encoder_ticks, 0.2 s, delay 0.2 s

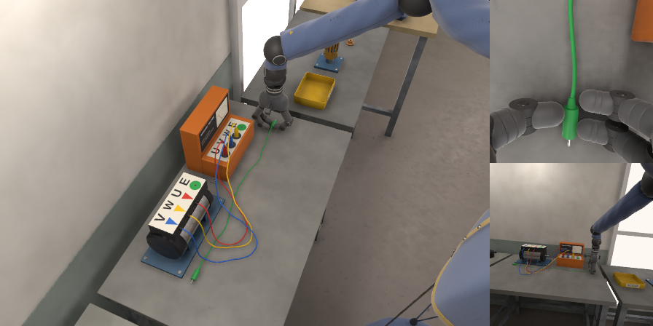R joints 92 21 -123 69 -59 12 118, 922 -186 5, 0 1 -100, 92 39 0, 12, tips 0 -18 159, 15 17 160, -15 16 160. Torso joints 731. Camera 196 654 1099, 47 -44 -76, -70 -71 -2
3090,2285,645,2834,1374,2190,3394,12,0,-18,159,15,17,160,-15,16,160,731

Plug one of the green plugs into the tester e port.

3090,2286,645,2834,1374,2190,3394,7,0,-18,159,15,8,160,-15,15,159,731
